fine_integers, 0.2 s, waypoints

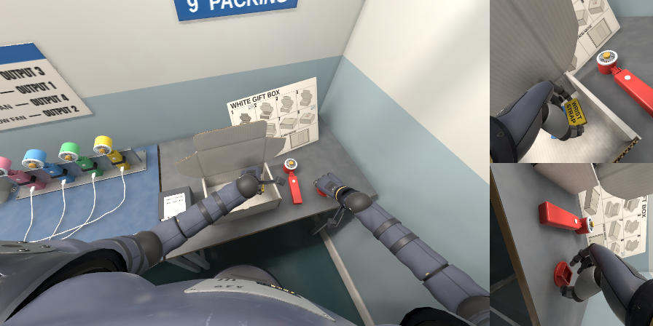R 527 -264 827, 43 -31 -85, 59 81 0, 28, tips 15 17 124, 15 77 125, 6 43 74, -10 40 66, -22 39 60. L 490 11 850, 4 -21 -98, -98 -18 0, 36, tips 16 -11 124, 16 -79 125, 6 -45 63, -10 -43 56, -22 -41 51. Base. Head 9 56. Camera 121 11 1549, 55 9 -83, 16 -99 0
52657,-26382,82652,8085,24728,-2317,2831,1521,1672,12436,1531,7677,12530,631,4329,7427,-987,4005,6609,-2151,3894,5977,49034,1095,85024,22998,-19189,2415,3568,1600,-1118,12430,1619,-7895,12528,633,-4476,6253,-1012,-4297,5561,-2181,-4150,5106,0,0,0,1578,9782

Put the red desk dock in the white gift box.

52783,-26475,82037,8088,24714,-2316,3005,1530,1536,12435,1556,7806,12532,631,4316,7404,-993,3987,6645,-2082,3927,5910,48951,1068,82612,23012,-19189,2465,2125,1712,-3815,11941,1836,-5216,11919,635,-4479,6245,-1026,-4328,5534,-2142,-4147,5110,39,2,-8,1555,9774
